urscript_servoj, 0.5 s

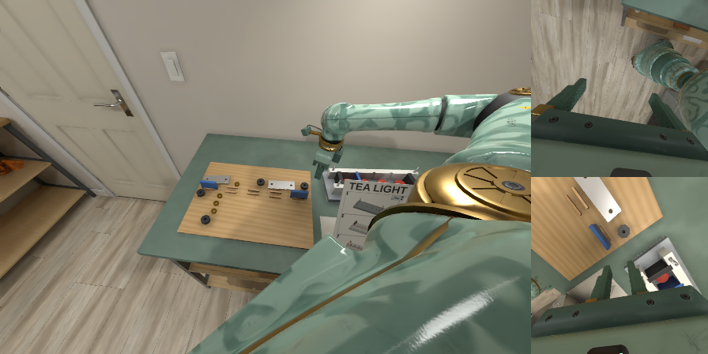R joints 79 91 -94 117 107 -87 29, 323 -455 1008, 1 0 -100, 40 -92 0, 28. L joints 108 68 -87 127 148 -124 59, 344 290 1197, 0 0 -100, -70 -72 0, 110. Torso joints 431. Base. Head -37 49. Camera 100 -47 1465, 53 -40 -75, -60 -80 0
servoj([1.3801, 1.5877, -1.6466, 2.0374, 1.8625, -1.5150, 0.5026]) # right
rq_move(190) # right
servoj([1.8884, 1.1940, -1.5246, 2.2152, 2.5775, -2.1613, 1.0244]) # left
rq_move(0) # left
set_torso([0.431])
set_base([0.000, 0.000, 0.0000])
set_head([-0.6481, 0.8488])

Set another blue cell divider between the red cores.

servoj([1.3259, 1.3720, -1.7718, 1.9683, 1.6777, -1.3363, 0.2468]) # right
servoj([1.8885, 1.1952, -1.5239, 2.2145, 2.5784, -2.1614, 1.0228]) # left
set_base([0.000, 0.000, -0.0001])
set_head([-0.6470, 0.8489])
